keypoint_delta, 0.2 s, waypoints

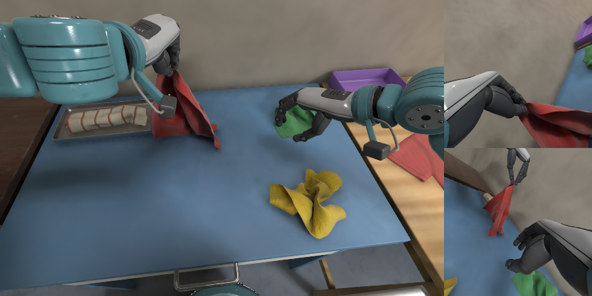R 149 345 299, -27 96 12, -65 -27 71, 34, tips 15 23 124, 21 71 125, 4 72 125. L -98 232 362, -5 86 52, -35 47 -81, 0, tips 14 -36 126, 21 -50 126, 4 -51 126. Base. Head -6 54. Camera 1262, 0 81 58, 100 0 0

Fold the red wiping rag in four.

R500499491490499513496496505t500500500i500500500m500500500 L502475482497492512498490511t503479493i499511495m500505497 B500500500
